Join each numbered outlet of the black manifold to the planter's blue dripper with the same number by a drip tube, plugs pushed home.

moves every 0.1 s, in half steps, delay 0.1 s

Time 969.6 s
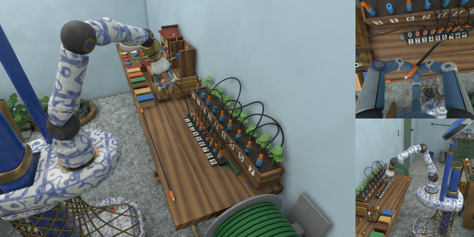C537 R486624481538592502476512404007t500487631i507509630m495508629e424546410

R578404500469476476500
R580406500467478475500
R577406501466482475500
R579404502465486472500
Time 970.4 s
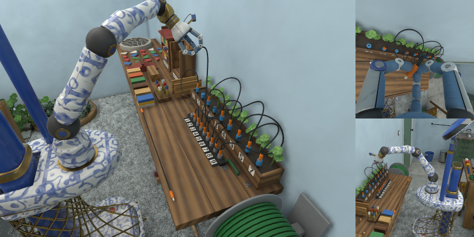C537 R520583481569569478498472404007t500487631i507509630m495508629e434555425

R573524491485494475500
R547578489491494478500
R519610487492494479500
R504626487497492470500
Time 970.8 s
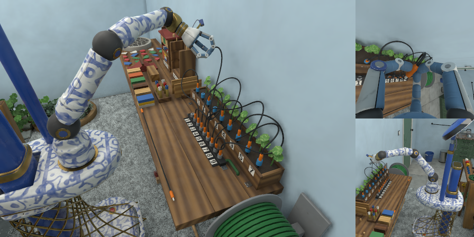C537 R533590479580554475496462407007t500487631i507509630m495508629e438558428

R502630486502486459500
R501622485512478457500e506500483
R500614487523472460500e522512482
R502606487531466468500e537522478
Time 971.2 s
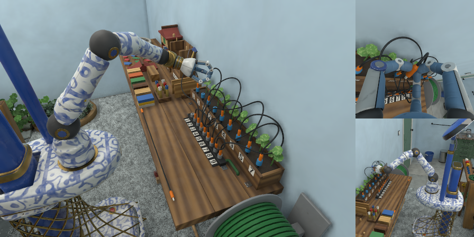C537 R533615476595530487497468405007t500487631i507509630m495508629e437557424

R503598490533462474500e551534473
R504590491534458476500e564548464
R505584494532456480500e571564459
R508578497524466487500
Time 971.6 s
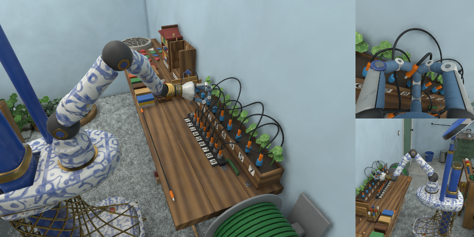C537 R534635475598511519520489403007t500487631i507509630m495508629e448564418

R514570502514480494500
R531550510506490496500t500524481i476481471m522482472
R542528514
R539512512
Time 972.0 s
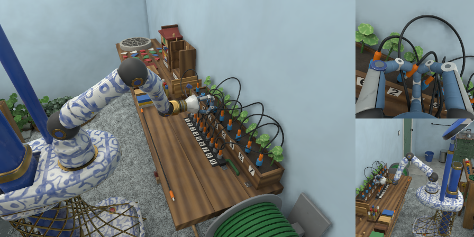C537 R538647477594505532533497406007t500487631i507509630m495508630e459577414

R527504509
R515500505
hold
hold
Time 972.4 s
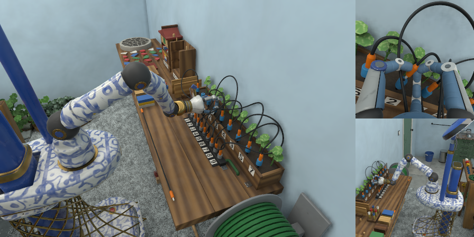C537 R543649478594505533533497406007t500487631i507509630m495508630e461581415

hold
hold
R500504500499500497500
R499508502495500496500
R496510503495500496500
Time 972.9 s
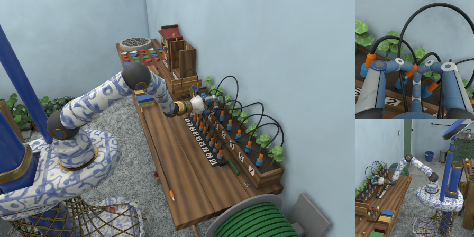C537 R543649478594504533533496406007t500487631i507509630m495508630e461581415

R499512502497500496500
R504512502
R504510500
R503510499
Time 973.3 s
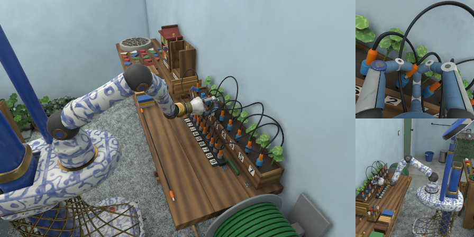C537 R544651479594503533533494406007t500487631i507509630m495508630e462583417

R500510500
R500512500
R501512498
hold
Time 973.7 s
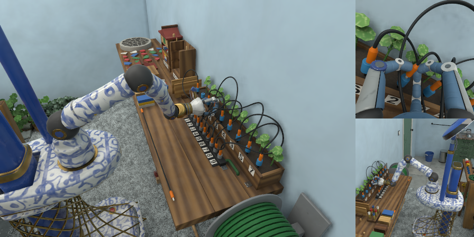C537 R543652479594503533533494406007t500487631i508509630m496508630e462584417

hold
R500512500
R500516500
R500520500
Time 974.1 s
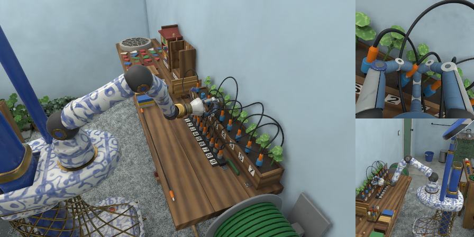C537 R543652479594503533533494406007t500487631i508509630m496508630e463584417

R501520498
R501524498
R501528498
R501530498
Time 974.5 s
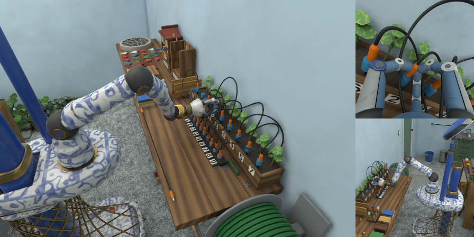C537 R543653479594503533533494406007t500487631i508509630m496508630e463585417

R501532498
R501526498
hold
hold
R503512499
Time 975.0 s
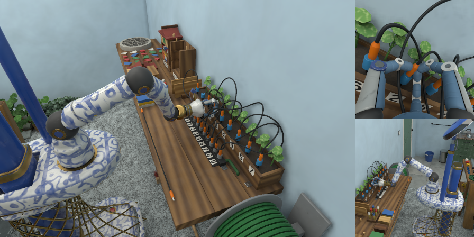C537 R543654479594504533533494406007t500487631i508509630m497508630e463586417

R503500499
R501500498
R501500498
hold
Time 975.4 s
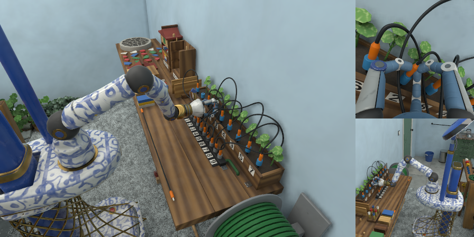C537 R543654479594504533533494406006t500487631i508508630m496508630e463585417

R503500499
hold
R503498499
R503496499
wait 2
Rt500522483i477483474m520484475
R503498499t500510492i489490488m508492489
Rt500495500i506500500m491502500
Rt500490501i513504502m485506502
Rt500489502i515505503m483506503
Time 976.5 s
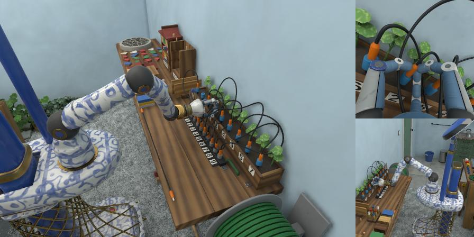C537 R543654479594504533533494406008t500485631i508508630m495508629e463585417

R500502500t500490502i513504503m483504504
Ri505502501m487502502
R498504499i501500500
R488504497t500500498i488493493m508493494
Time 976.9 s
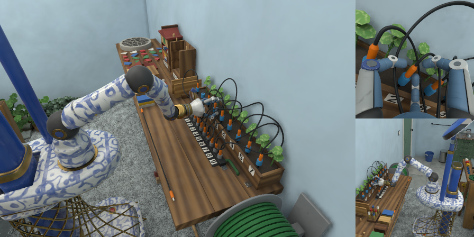C537 R543653479594503533533494406035t500474633i522513633m480513632e463585417

R476500491t500513493i476487483m523486483
R459488485t500519488i472484478m531483477
R442472479t500514493i483491490m519489489
R433448477t500504499i492498500m509497499
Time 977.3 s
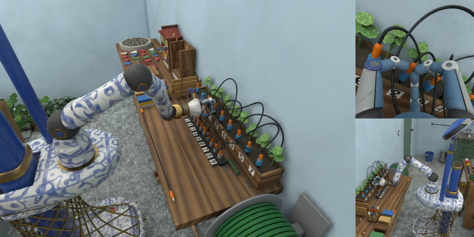C537 R539652477595503532533494406005t500483627i507502622m492502623e462582416

R434424480500500500500t500492507i513510510m486511510
R434408480497498501500t500489507i515511508m485512508
R434406480493496505500i514511507m486511506
R442426481480492519500
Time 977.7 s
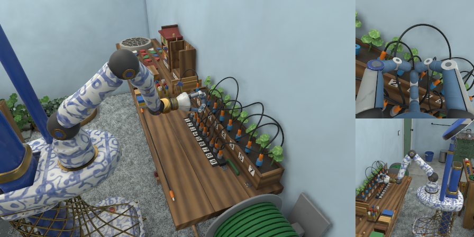C537 R525638472594504533533493406017t500481630i513506630m486507631e451566412

R450452485467486531500
R452470484462480537500i501501500
R452480479461480539500
R454486471459480540500
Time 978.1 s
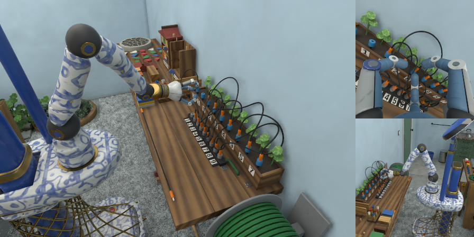C537 R514628468588528539544482412032t500476632i520512633m479512633e425546407

R458492462459480540500t500504500i497499500m503498500
R467496453458482542500t500503499i496498498m504498498
R473500445458482542500t500510494i486492491m514492491
R477502442460480543500t500501500i498499499m502499499
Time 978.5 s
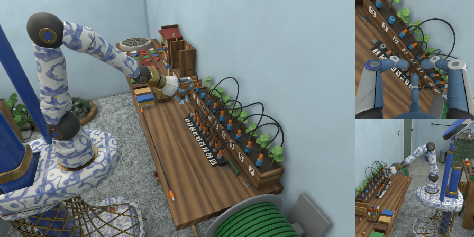C537 R504627461570562536562472426028t500478632i519511632m481511633e404539407

R484506432461482544500t500507497i491494495m509494495
R489510430463482544500t500497504i506503505m495503505
R493512428465484545500t500498502
R492514421467484546500i506504504
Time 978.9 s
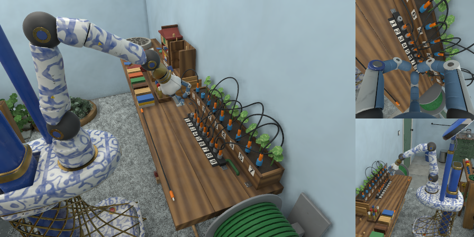C537 R499628447543587523579476444012t500484630i511506628m489506628e404539406

R491518413468486549500
R490520404469488552500
R488522395472490553500
R487522383476492550500
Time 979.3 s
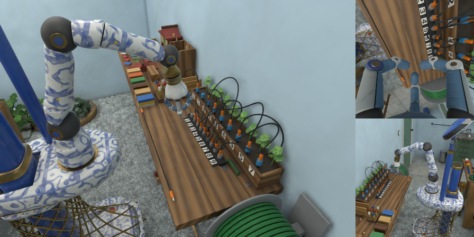C537 R496631429509599504590494456023t500480632i517510632m483510633e417543404

R485524375478494547500
R484524372483494536500
R484526372486490524500
R482528371490482511500
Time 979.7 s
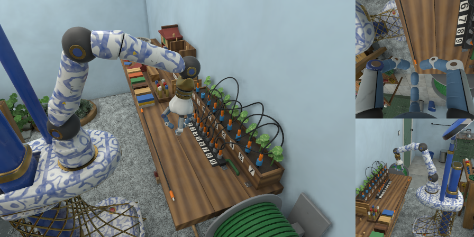C537 R492635403478597489590517460023t500480632i517510632m483510633e429549399

R483532374496474500500
R486550387503462490500
R490570406507452481500
R492584438512446479500
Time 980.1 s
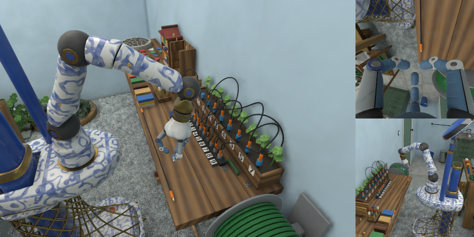C537 R488642378478596483596518477023t500480632i517510632m483510633e428549393

R495588464514444480500
R500588487518446482500
R502582496519450484500
R502572501511466490500
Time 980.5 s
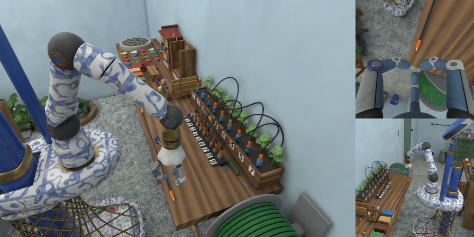C537 R487660369497599489598505517023t500480632i517510632m483510633e426549386

R502562501505484494500
R501550503
R500538500
R500520500500500500500
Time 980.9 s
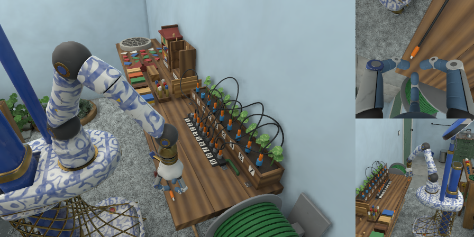C537 R488674369503600495594499533023t500480632i517510632m483510633e430553381

R500506500
hold
hold
R497514507
R495530515503498499500
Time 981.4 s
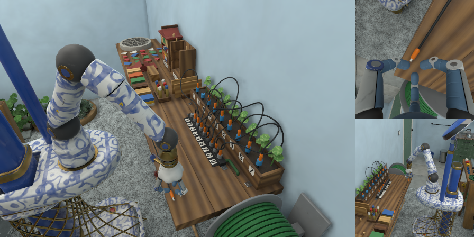C537 R488676369503600495594499533023t500480632i517510632m483510633e432554380

R495542515504498497500
R497544512
R497538507
R499526502
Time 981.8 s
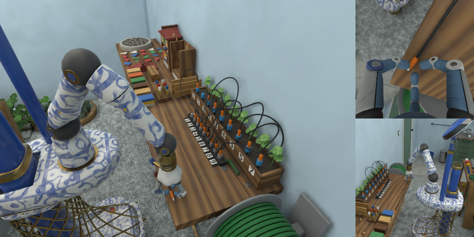C537 R487684372504600497594497534023t500480632i517510632m483510633e436557380

R500514500
hold
hold
R500498500
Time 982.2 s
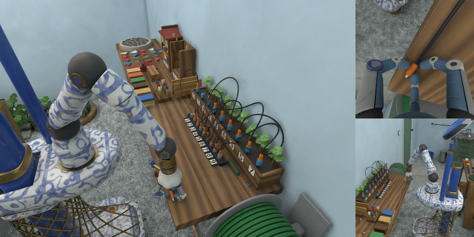C537 R486688372504600497594497534023t500480632i517510632m483510633e438558379

hold
R500500500
R500502500
hold
R500502500t500503500i498499500m503498500
Rt500505500i496497500m504497500
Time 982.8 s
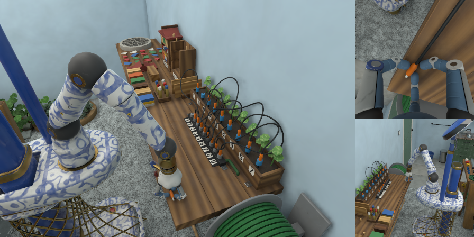C537 R486688372504600497594497534023t500480632i517510632m483510633e438559379

R500502500t500505500m505497500
Rt500499500i496498500m500500499
Rt500499500i500500501m501499499
Rt500502499i497498498m504497497
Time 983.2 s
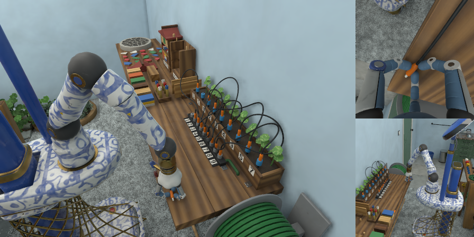C537 R486688372505600497594497534016t500484632i514508632m486509633e438559379

Rt500505498i495497497m507496496
Rt500506497i493496495m508495495
Ri494496496
hold
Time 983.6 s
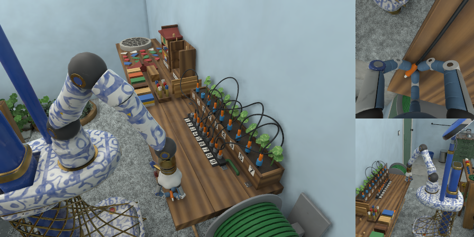C537 R486688372504600497594497534012t500484632i512507631m490507631e438559379

hold
R504486502t500511494i488492491m511492491
R505470503501502498500t500519487i479487480m520486480
R508456502503516488500t500524481i475484472m525483472
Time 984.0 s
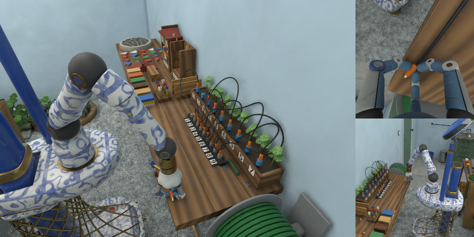C537 R487687372504600497594497534010t500484632i510507630m492507630e438558380

R511452501507532477500t500523483i477484475m521483475
R515450501509542471500t500519487i481486481m517485481
R519450502512546470500t500517489i482487483m515486483
R522454504512548470500t500518488
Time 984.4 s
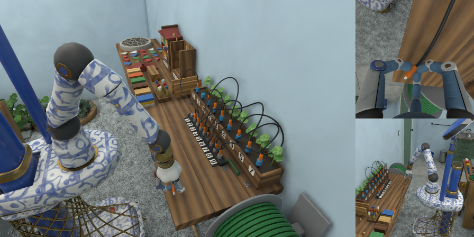C537 R489678373518598498597483514006t500486631i508508630m496508630e429552381

R525458503513548473500m516485482
R531462506515550474500
R535466506515550474500
R537470507514550476500t500519486i480485480m517484480
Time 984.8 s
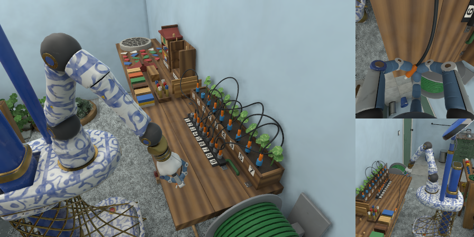C537 R495669374537593497590464477006t500486631i508508630m496508630e422547385

R539474507516548476500t500521484i478484476m519483476
R545476508519550478500t500523482i476483473m521482473
R547478509522552477500
R548480512522548477500
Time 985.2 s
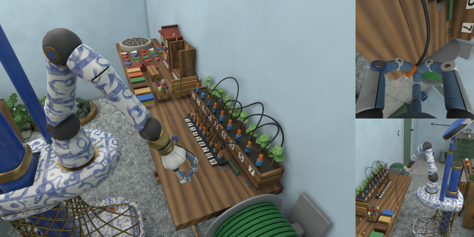C537 R504663375550586492568455442006t500486631i508508630m496508630e422546390

R544482514522546477500t500524480i475482470m522481470
R543484525526544477500
R540484541529542476500
R531486561529534476500
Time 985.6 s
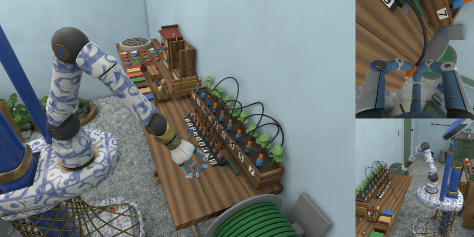C537 R514659378560579487536459416006t500487631i508508630m496508630e425547395

R517490584524524478500
R499494604516514485500t500523482i475483473m521482473
R481500622509506491500t500520485i479485478m518484478
R469502629505502494500t500518487i481486481m516485481
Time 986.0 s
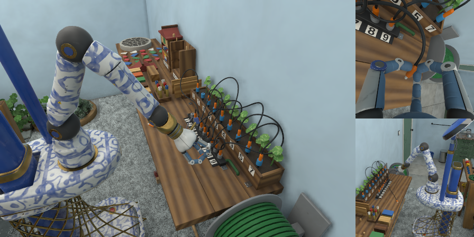C537 R518656394568572488514471405006t500487631i508508631m496508630e426547400

R466504626505502494500
R466504626507502495500t500519487
R466504626507502495500
R466504626507502495500
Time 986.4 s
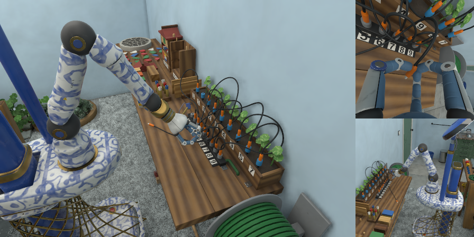C537 R512657421571569489510475404006t500486632i508508631m496508630e425546411

R466504626505502494500
R466506626505502494500
R465504628507502495500
R470506628507502495500
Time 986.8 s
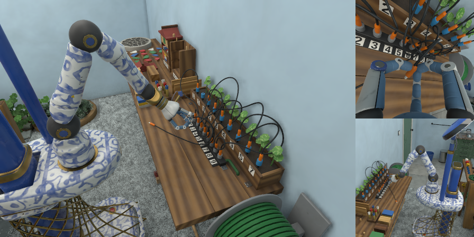C537 R505658447574566491507478403006t500486632i508508631m496508630e426549422

R477510622506502492500
R492514605511500481500
R505518582519500469500
R517518561520498459500t500520485i480485479m518484479
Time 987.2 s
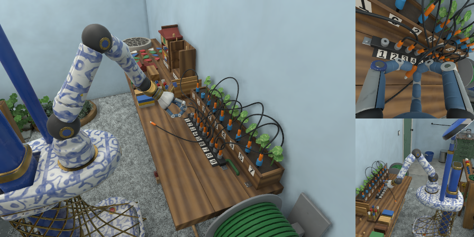C537 R500660472579561493504483401006t500486632i508508631m496508630e429555435

R526520548520494450500t500522483i477484475m520483475e542574565
R531522542516490443500t500524480i475482471m522482471
R536524535511488441500t500525479i474482469m523481469
R536522531505490447500m523481470
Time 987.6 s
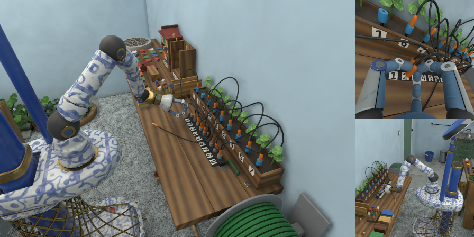C537 R506663484595532502503496400006t500487632i508508631m496508630e437570448

R535520524501494461500
R530516517500496478500
R525512512500498491500
hold
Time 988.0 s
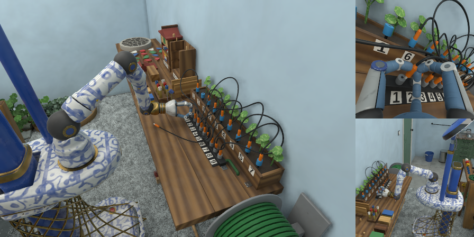C537 R513666490600505507507497400006t500487632i508508631m496508631e442587459

R506502501
hold
hold
hold
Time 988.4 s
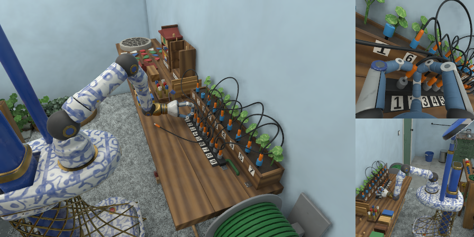C537 R515667491600504507507497400006t500487632i508508631m496508631e443589459

hold
hold
hold
hold
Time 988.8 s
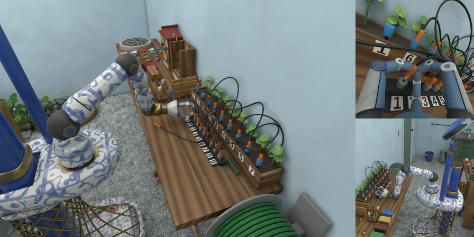C537 R515667491600504507507497400006t500487632i508508631m496508631e443589459

hold
R498500499
R498504499498500499500
R497508501
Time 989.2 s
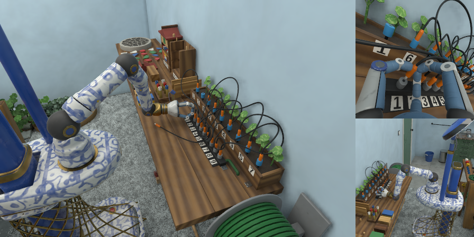C537 R515667491600504507507497400006t500487632i508508631m496508631e443589459

R497510501498500499500
R500510500498500499500
R505510498
R505508498
